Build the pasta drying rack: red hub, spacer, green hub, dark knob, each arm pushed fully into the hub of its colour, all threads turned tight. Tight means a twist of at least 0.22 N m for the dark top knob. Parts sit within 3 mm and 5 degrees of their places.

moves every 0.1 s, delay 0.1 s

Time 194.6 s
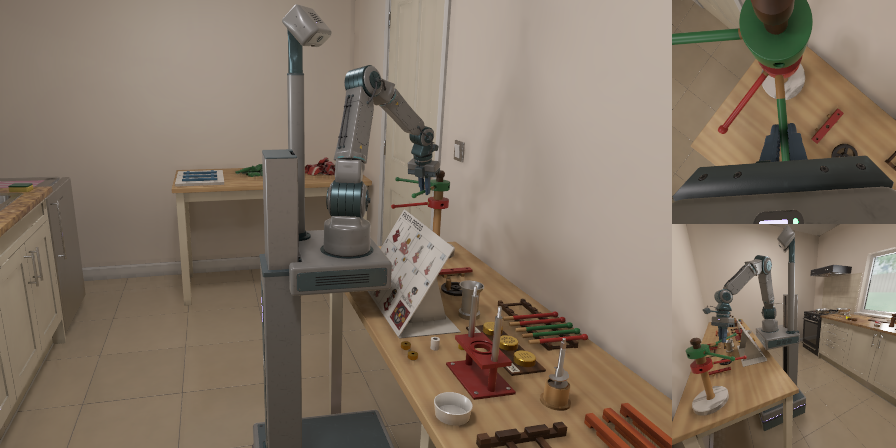C517 R586623758514597521583500445011e522520697

R505501508502501502500
R501500504509501515500e519504501
R499500503517500529500e534506499
R499500504524500538500
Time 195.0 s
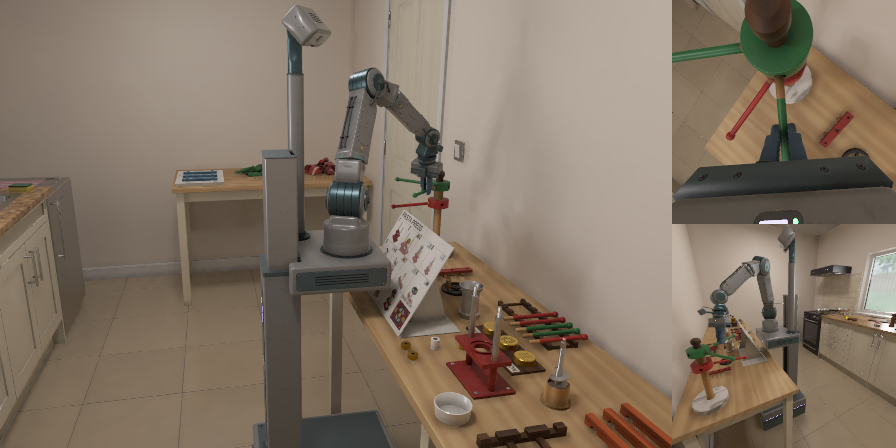C517 R587624761502596529582515444011e525521698

R498498505529500543500
R500496505526501539500
R502498503508500511500
R503501501487500479500
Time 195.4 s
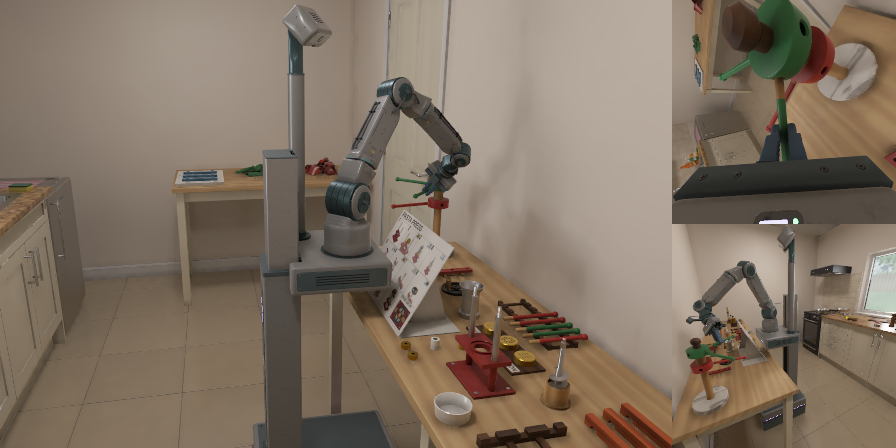C517 R587623762459571558561568460011e548528696

R502502500475501461500
R504502500473501458500e436486510
R505501500475499460500e436496518
R505499501478499463500
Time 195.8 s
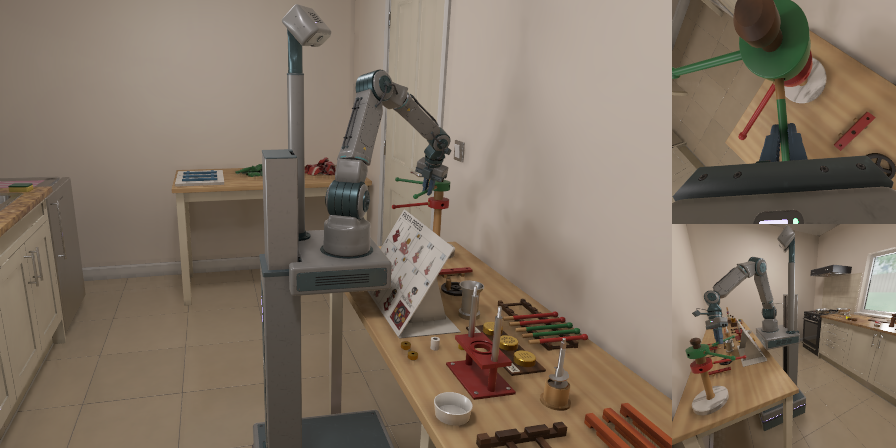C517 R588624761506596526582510444011e524523701

R502499502493499487500e472506514
R499499504511499517500e514504503
R500500503523499536500e548503494
R500498505528500541500
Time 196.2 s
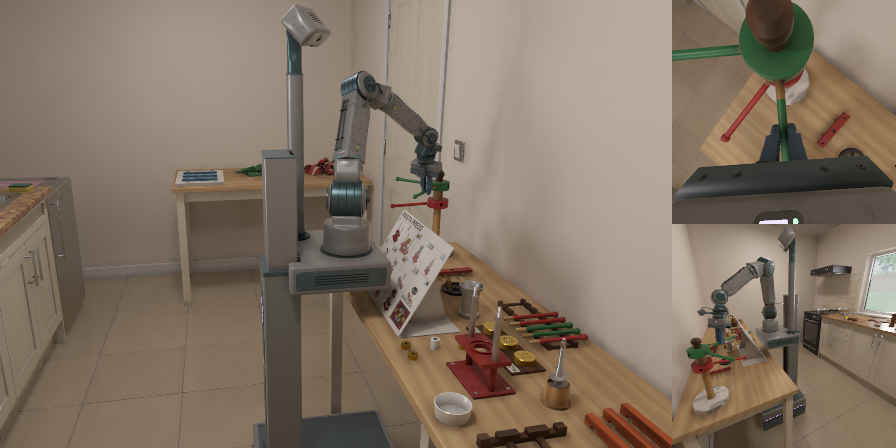C517 R587624762503596527582513445011e519524705

R499497506528501542500
R500496505526502540500
R503498503511502516500e523511503
R504501501490501484500
